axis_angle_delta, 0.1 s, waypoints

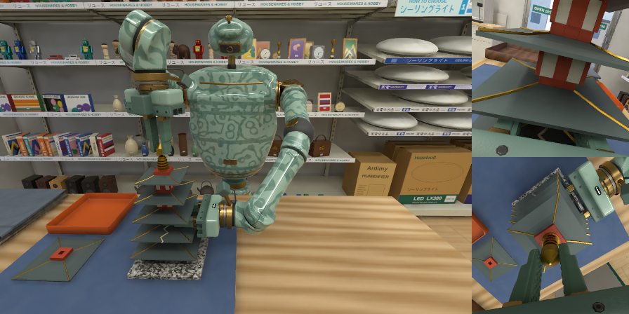R 609 -87 305, -1 0 -100, 29 96 0, 21. L 610 -83 133, 9 -100 0, -100 -9 0, 45. Base. Camera 1048 128 459, -93 -11 -36, -11 99 0

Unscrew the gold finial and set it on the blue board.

right position: -0.1 0.0 0.8; rotation: 0.00 0.01 -1.00 4.8; gripper: 1.3
left position: 0.0 0.1 -0.1; rotation: 0.99 0.10 -0.11 0.2; gripper: 3.5
base: 0.0 0.0 0.0
